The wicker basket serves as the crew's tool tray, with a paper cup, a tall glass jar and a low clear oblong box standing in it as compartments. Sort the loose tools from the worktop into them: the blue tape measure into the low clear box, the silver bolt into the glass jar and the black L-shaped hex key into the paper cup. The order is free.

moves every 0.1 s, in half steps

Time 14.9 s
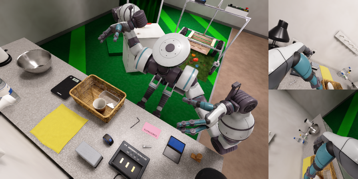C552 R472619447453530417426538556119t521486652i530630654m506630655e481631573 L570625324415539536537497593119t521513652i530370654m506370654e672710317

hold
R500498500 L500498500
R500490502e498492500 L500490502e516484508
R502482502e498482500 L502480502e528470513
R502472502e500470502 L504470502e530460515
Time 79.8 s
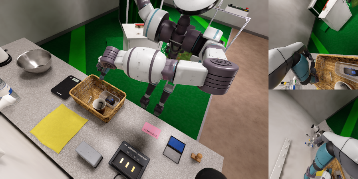C552 R472552447452530417426538556119t521486652i530630654m506630655e493549581 L463653402463593492522500402020t524470633i525413635m509446593e588582339

hold
L500502500
hold
hold
hold
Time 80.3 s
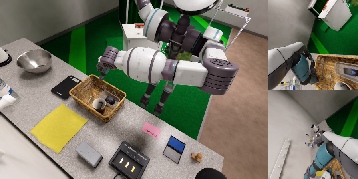C552 R472552447452530417426538556119t521486652i530630654m506630655e493549581 L463654402463593492522500402020t524470633i525413635m509446593e588582339

hold
hold
hold
L500500500
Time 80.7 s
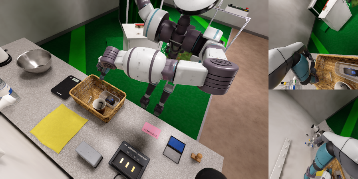C552 R472552447452530417426538556119t521486652i530630654m506630655e493549581 L463654402463593492522500402020t524470633i525413635m509446593e588582339

hold
hold
hold
hold
hold
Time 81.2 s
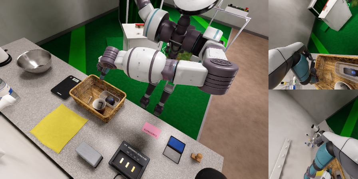C552 R472552447452530417426538556119t521486652i530630654m506630655e493549581 L463654402463593492522500402020t524470633i525413635m509446593e588582339

done
